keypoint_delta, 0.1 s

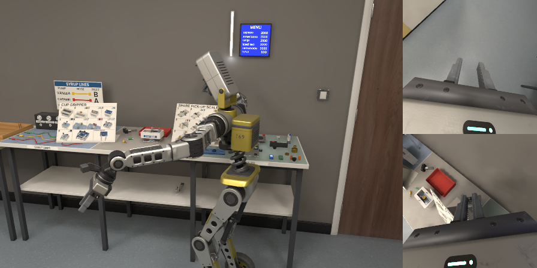R 29 352 2370, -47 72 51, 74 -1 68, 11. L -422 582 1017, -60 78 -18, -29 -1 96, 34. Base. Camera 1591, 0 29 96, 100 -1 0

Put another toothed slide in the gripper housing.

R500499500508501507492501492 L500500500 B499500501
